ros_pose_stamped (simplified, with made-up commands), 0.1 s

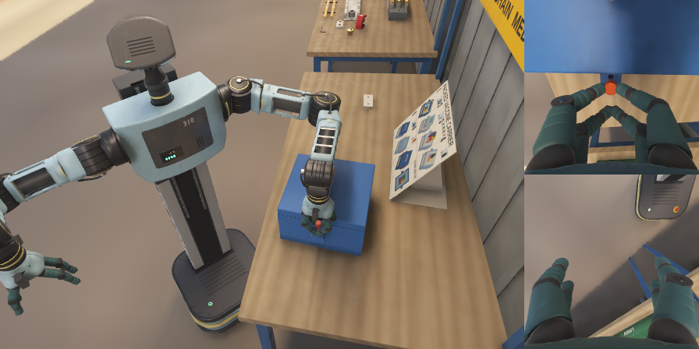R 306 -467 262, 0 0 -100, 0 100 0, 112, tips 19 -66 131, 19 66 131, -19 66 131, -19 -66 131. L 494 219 164, 0 0 -100, 77 63 0, 10, tips 19 12 129, 19 -14 130, -19 -4 131, -19 5 131. Base. Camera 962 -176 991, -64 32 -70, 53 84 -10
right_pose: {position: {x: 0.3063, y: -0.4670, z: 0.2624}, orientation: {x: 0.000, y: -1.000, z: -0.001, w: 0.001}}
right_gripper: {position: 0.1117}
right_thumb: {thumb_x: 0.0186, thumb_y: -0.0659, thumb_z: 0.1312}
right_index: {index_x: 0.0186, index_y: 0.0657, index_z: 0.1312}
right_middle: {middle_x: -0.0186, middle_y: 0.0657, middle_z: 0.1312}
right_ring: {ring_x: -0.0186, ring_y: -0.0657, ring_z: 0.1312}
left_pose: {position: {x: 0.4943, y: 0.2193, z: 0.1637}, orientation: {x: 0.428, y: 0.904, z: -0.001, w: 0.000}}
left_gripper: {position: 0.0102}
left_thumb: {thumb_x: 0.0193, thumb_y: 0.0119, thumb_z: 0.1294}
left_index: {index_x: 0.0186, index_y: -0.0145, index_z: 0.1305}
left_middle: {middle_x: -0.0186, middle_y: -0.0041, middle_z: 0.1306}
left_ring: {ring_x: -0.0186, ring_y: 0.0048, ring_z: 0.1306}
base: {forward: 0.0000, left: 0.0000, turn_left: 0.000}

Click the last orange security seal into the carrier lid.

left_pose: {position: {x: 0.4942, y: 0.2190, z: 0.1549}, orientation: {x: 0.428, y: 0.904, z: -0.021, w: -0.006}}
left_gripper: {position: 0.0000}
left_thumb: {thumb_x: 0.0191, thumb_y: -0.0162, thumb_z: 0.1123}
left_index: {index_x: 0.0176, index_y: 0.0314, index_z: 0.0896}
left_middle: {middle_x: -0.0186, middle_y: 0.0389, middle_z: 0.0882}
left_ring: {ring_x: -0.0186, ring_y: -0.0383, ring_z: 0.0881}
